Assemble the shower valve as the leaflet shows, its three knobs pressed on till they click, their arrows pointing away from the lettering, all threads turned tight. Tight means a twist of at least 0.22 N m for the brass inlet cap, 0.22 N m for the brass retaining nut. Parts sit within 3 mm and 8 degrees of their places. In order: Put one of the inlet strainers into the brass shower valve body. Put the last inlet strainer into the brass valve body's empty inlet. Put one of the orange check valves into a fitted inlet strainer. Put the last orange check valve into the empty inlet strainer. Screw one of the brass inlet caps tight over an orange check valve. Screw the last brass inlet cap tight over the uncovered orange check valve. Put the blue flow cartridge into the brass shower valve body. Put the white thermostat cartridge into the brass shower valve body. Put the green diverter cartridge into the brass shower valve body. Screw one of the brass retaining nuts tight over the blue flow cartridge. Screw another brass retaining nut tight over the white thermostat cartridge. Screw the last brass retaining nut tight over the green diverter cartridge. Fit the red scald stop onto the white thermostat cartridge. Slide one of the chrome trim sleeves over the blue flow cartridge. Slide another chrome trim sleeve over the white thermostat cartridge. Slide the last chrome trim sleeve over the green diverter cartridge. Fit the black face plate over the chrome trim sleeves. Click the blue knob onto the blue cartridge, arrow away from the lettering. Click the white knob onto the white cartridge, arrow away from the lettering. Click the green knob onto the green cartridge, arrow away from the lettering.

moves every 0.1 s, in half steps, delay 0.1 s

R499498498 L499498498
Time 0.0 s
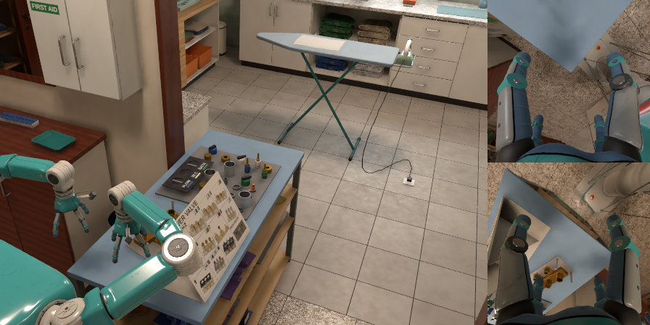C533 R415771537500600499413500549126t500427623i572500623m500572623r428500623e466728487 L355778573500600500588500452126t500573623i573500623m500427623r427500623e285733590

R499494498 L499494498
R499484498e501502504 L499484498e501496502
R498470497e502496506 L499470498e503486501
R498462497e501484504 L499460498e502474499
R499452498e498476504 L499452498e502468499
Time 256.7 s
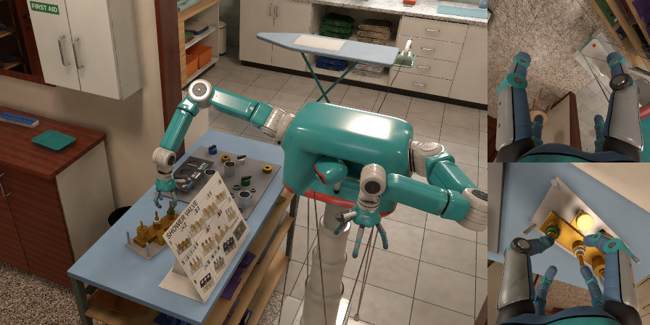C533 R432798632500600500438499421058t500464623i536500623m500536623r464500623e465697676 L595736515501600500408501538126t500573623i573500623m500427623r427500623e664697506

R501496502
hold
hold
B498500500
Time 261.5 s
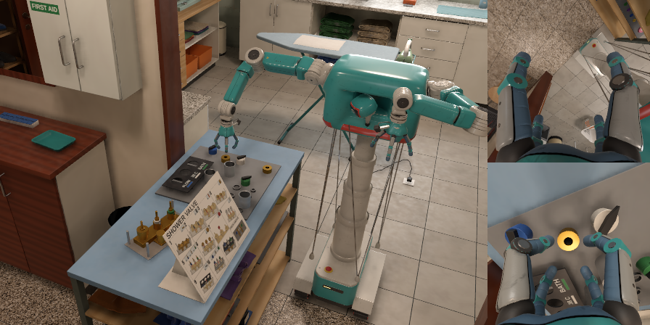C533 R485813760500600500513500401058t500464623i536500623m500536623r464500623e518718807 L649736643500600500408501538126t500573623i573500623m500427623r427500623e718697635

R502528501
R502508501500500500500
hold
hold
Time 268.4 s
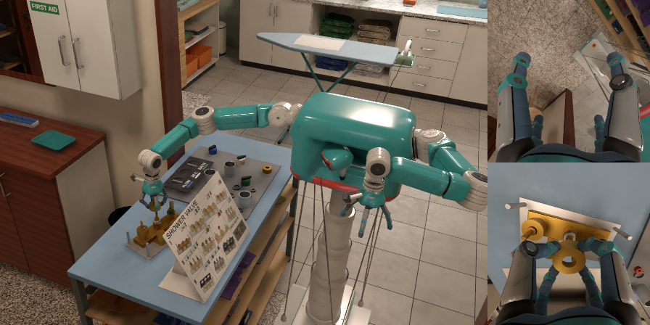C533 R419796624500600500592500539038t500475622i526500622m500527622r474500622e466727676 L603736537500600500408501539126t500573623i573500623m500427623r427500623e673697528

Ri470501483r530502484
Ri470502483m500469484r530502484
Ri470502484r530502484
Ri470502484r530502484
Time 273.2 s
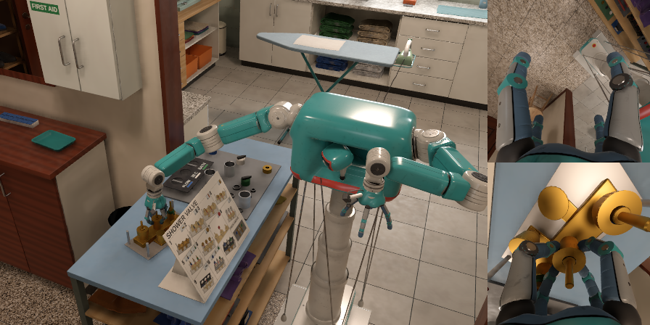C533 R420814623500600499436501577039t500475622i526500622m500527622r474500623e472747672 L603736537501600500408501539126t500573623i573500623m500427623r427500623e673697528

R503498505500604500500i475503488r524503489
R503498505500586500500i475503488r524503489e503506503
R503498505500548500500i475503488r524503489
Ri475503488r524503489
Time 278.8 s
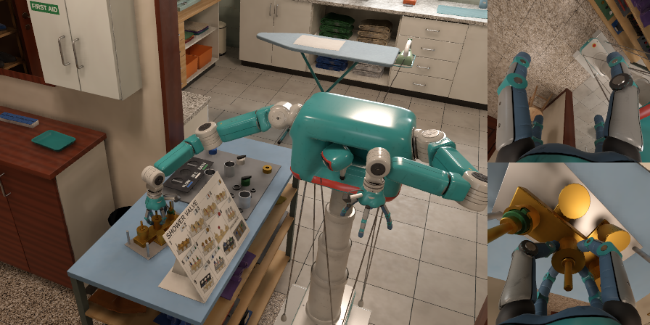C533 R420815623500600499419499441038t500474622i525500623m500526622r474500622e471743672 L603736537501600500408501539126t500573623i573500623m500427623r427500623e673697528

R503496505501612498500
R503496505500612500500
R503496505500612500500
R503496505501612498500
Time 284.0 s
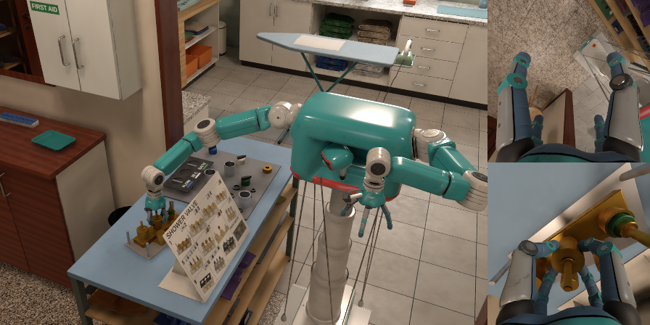C533 R420815623501600499584498445039t500473623i525500623m500526623r473500623e469739673 L603736537501600500408501539126t500573623i573500623m500427623r427500623e673697528

R501496502500612500500
R501496502501610498500
R499496502501610498500
R501496504501612498500
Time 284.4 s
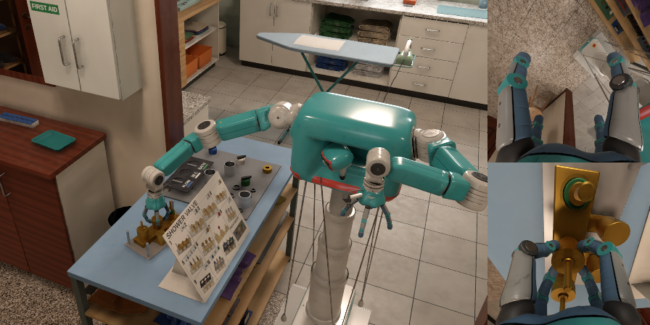C533 R420815623501600499506499400039t500473623i525500623m500526623r473500623e470741672 L603736537501600500408501539126t500573623i573500623m500427623r427500623e673697528

R501496504500612500500
R501496504501612498500
R501496504501612498500e500502500
R501496504501612498500
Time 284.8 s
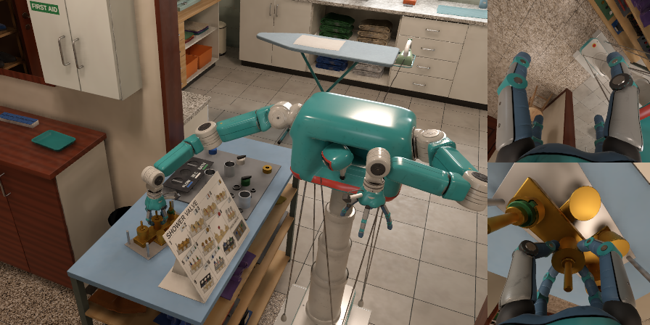C533 R420815623501600499438500422039t500474623i525500623m500526623r473500623e471742672 L603736537501600500408501539126t500573623i573500623m500427623r427500623e673697528

R501496504500612500500
R503496505500612500500
R503496505501612498500
R503496505499612498500
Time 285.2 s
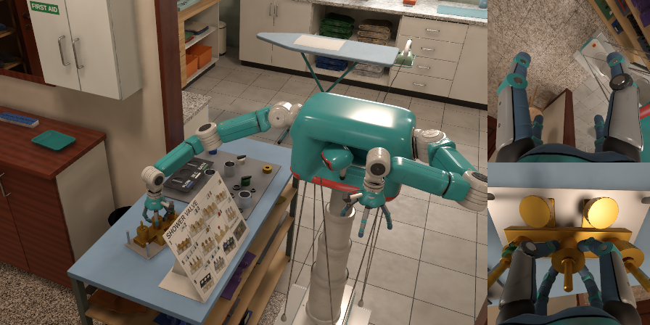C533 R420815623500600499400500503039t500474623i526500623m500526623r473500623e471744672 L603736537501600500408501539126t500573623i573500623m500427623r427500623e673697528

R503496505498612499500
R505496506501610498500
R505496506501610498500
R505496504501612498500e504506501
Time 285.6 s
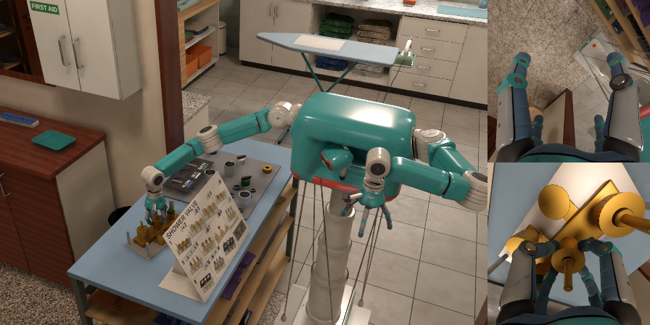C533 R420815623501600499435501576039t500473623i526500623m500526623r473500623e472746672 L603736537501600500408501539126t500573623i573500623m500427623r427500623e673697528

R505496504501612498500
R505496504501604498500
R505496504500566500500
hold
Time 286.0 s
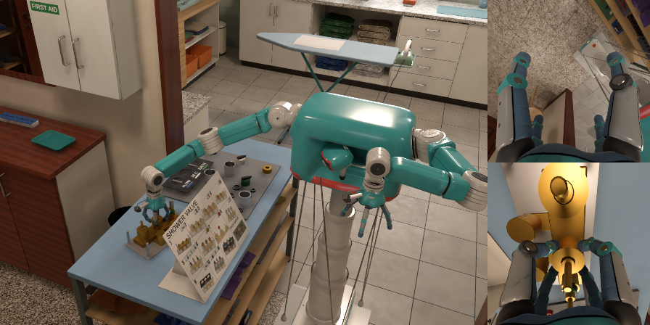C533 R420815623500600499499501600039t500473623i526500623m500525623r473500623e473748672 L603736537501600500408501539126t500573623i573500623m500427623r427500623e673697528

hold
hold
Rt500510496i486500495m500487495r513500495
R503496503500496500500t500499500i499500500m500499500r501500500
R503498503500486500500t500499500i501500500m500501500r499500500
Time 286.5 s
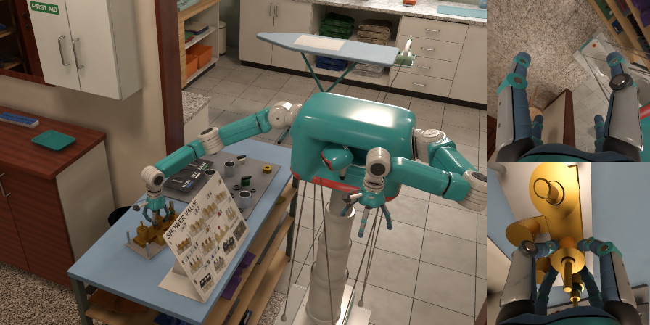C533 R420815623500600499499501600041t500472623i527500623m500526623r473500623e473748672 L603736537501600500408501539126t500573623i573500623m500427623r427500623e673697528

R504498501500470500500t500498500i502500500m500503500r498500500
R504498501500438500500t500497500i503500500m500504500r496500500
R502498501500406500500t500495500i505500499m500506500r495500500
R500498500500392500500t500497500i505500499
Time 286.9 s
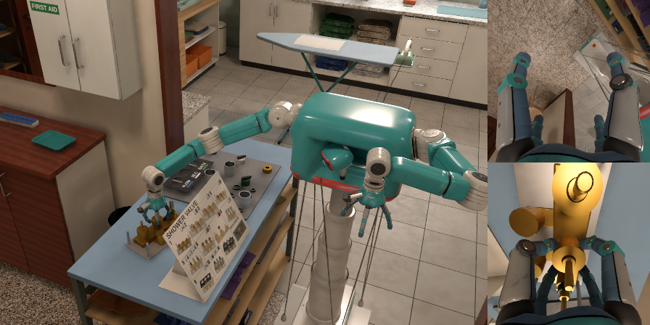C533 R420815624500600499457501590049t500468623i531500624m500530623r469500623e473747672 L603736537501600500408501539126t500573623i573500623m500427623r427500623e673697528

R500496500498390499500i504500499r497500500
R499496502498390499500i502500500m500502500
R499496502499388502500i500500501
R502496501499388502500i499500500
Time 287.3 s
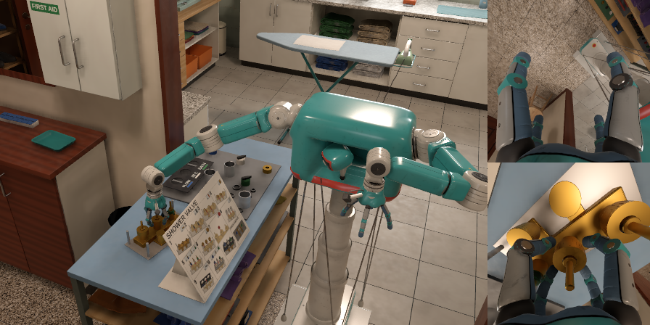C533 R420815623501600499404501529053t500467623i535500623m500533623r467500623e472745672 L603736537501600500408501539126t500573623i573500623m500427623r427500623e673697528

R502498501499390502500i499500500
R499498502500390500500
R499498502500388500500e494486498
R500496500499388502500
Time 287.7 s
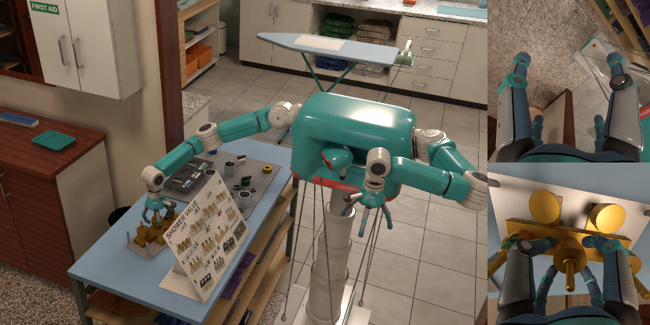C533 R420815624501600499409500458053t500467623i534500623m500533623r467500623e471744672 L603736537501600500408501539126t500573623i573500623m500427623r427500623e673697528

R500496500499390502500
R502498501500390500500
R501498502500388500500
R499496502500388500500
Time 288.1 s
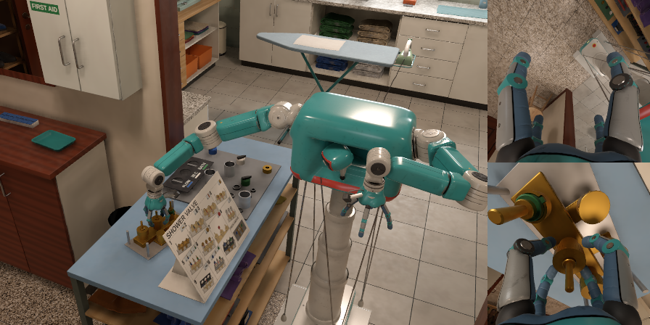C533 R420815624501600499480499402053t500467623i534500623m500533623r467500623e470741673 L603736537501600500408501539126t500573623i573500623m500427623r427500623e673697528

R500496500499390502500
R500496500499388502500
R501498502500388500500
R499498502500390500500
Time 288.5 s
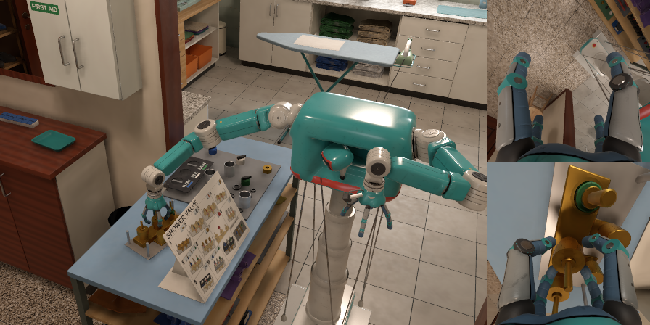C533 R420815624501600499559499419053t500467623i534500623m500533623r467500623e469740672 L603736537501600500408501539126t500573623i573500623m500427623r427500623e673697528

R500498500499390502500
R502498501499388502500
R501498502499388502500t500505500i496500500m500496500r504500500
R499496502500390500500t500506500i495500500m500495500r505500500
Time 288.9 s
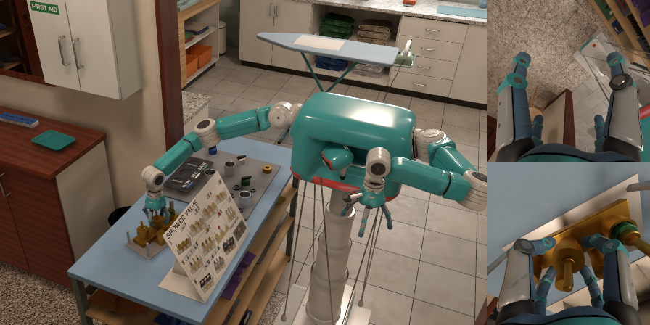C533 R420815623500600499599500488052t500468623i533500623m500533623r467500623e469739673 L603736537501600500408501539126t500573623i573500623m500427623r427500623e673697528

R501496502500396500500t500506500i495500500r505500500
R502496501499434502500t500506500i495500500m500495500r505500500
Rt500501500i495500500m500495500r505500500
Ri495500500m500495500r500500499
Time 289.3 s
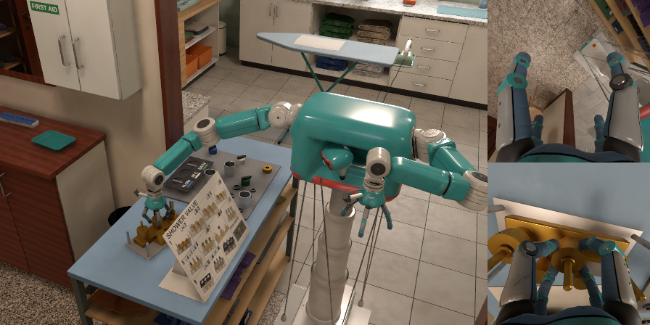C533 R420815623500600499593500537043t500472624i528500623m500528623r471500623e469738673 L603736537501600500408501539126t500573623i573500623m500427623r427500623e673697528

Rt500506498i496500499m500496499r505500499
R500498500500512500500t500514495i486500495m500487495r515500495
R500498500501528498500t500520492i478500490m500478490r525500490
R502498501501558498500t500516494i482500492m500482492r520500492
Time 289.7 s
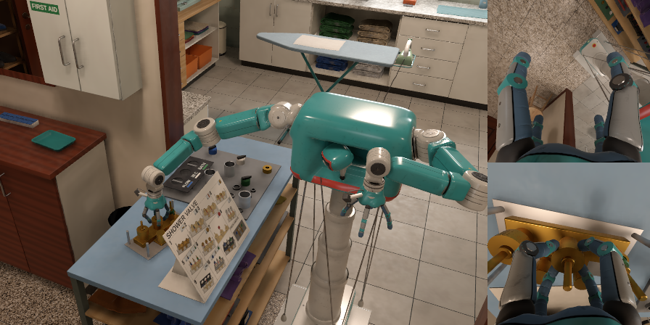C533 R420815623501600499596500528039t500473623i526500623m500526623r473500623e469738672 L603736537501600500408501539126t500573623i573500623m500427623r427500623e673697528

R501498502500588500500e499498502
R501498502500602500500
R501496502500604500500
R501496502501604498500i482500492m500481492r520500492
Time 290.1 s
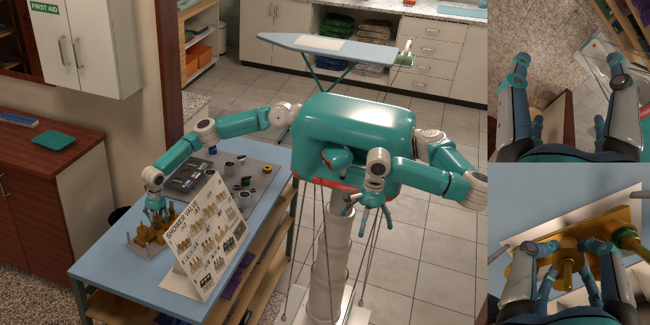C533 R420815623500600499591499459039t500474623i525500623m500526623r473500623e469739673 L603736537501600500408501539126t500573623i573500623m500427623r427500623e673697528

R499498502499606498500
R499496502500606500500
R501496502500604500500
R501498502501604498500t500518492i479500490m500478490r523500490
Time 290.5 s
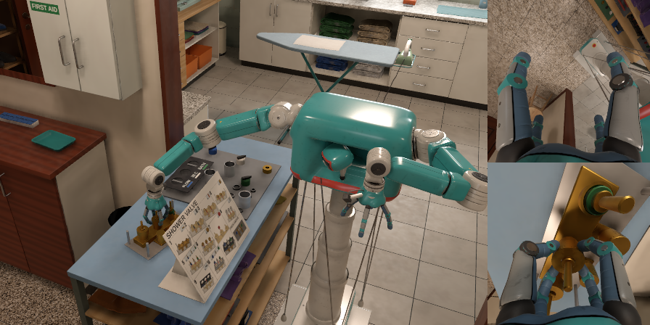C533 R420815623500600499545499411039t500474623i525500623m500526623r473500623e470740673 L603736537501600500408501539126t500573623i573500623m500427623r427500623e673697528

R501496504501604498500t500519491i477499488m500476488r525499488
R501496504501604498500t500520491i475499488m500475488r526499488
R501496504498606499500r526499487
R501496504500606500500e501500502
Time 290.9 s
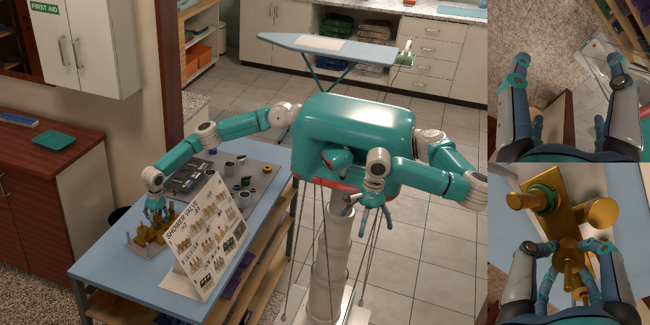C533 R420815623501600499469499405039t500474623i525500623m500526623r473500623e470741672 L603736537501600500408501539126t500573623i573500623m500427623r427500623e673697528

R501496504501604498500
R501496504501604498500
R501496504500606500500
R503496505500606500500
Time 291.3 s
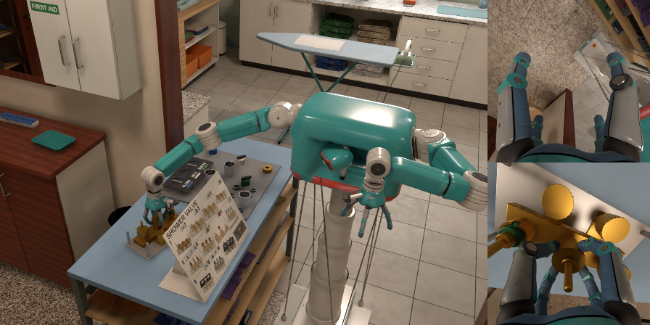C533 R420815623500600499407500463039t500474623i525500623m500526623r473500623e471743672 L603736537501600500408501539126t500573623i573500623m500427623r427500623e673697528

R503496505501604498500
R503496505501604498500
R503496505500606500500
R503496505500606500500
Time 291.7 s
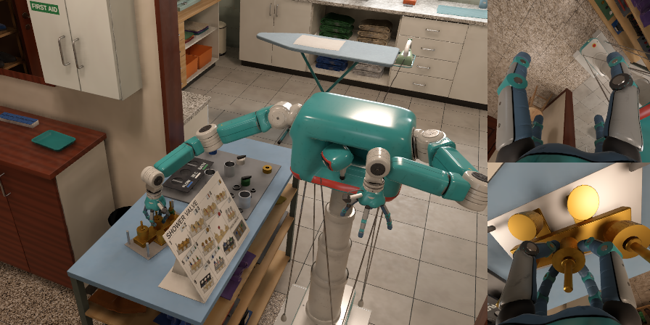C533 R420815623500600499408501539039t500474623i526500623m500526623r474500623e472745672 L603736537501600500408501539126t500573623i573500623m500427623r427500623e673697528

R503496505501604498500e502504501
R503496505501604498500
R503496503500598500500
R503496505500562500500i475499487m500475487r524499488
